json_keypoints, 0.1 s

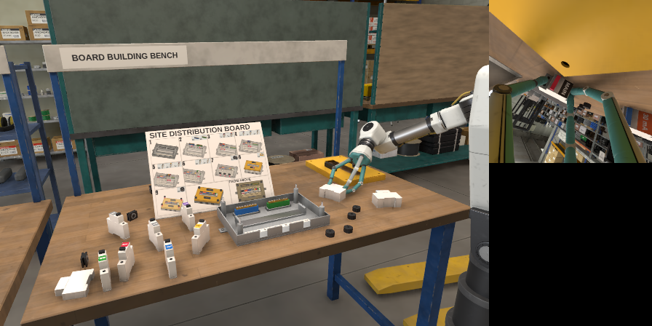R 532 -166 23, -20 79 -58, -97 -24 0, 36, tips 0 -60 200, 6 4 200, -6 3 200. Base. Camera -191 760 497, 79 -53 -30, -57 -82 -3
{"arm": {"points": [555.7, -260.1, 92.8, 559.5, -158.8, 22.6, 504.7, -172.5, 22.7], "thumb": [0.0, -59.8, 199.7], "index": [6.1, 3.5, 199.7], "middle": [-6.1, 3.4, 199.6]}, "base": [0.0, 0.0, 0.000]}

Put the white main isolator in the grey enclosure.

{"arm": {"points": [556.5, -260.1, 91.8, 560.3, -158.9, 21.6, 505.7, -172.5, 21.6], "thumb": [0.0, -60.0, 199.7], "index": [5.7, 3.3, 199.6], "middle": [-5.8, 3.3, 199.5]}, "base": [0.1, 0.0, 0.000]}
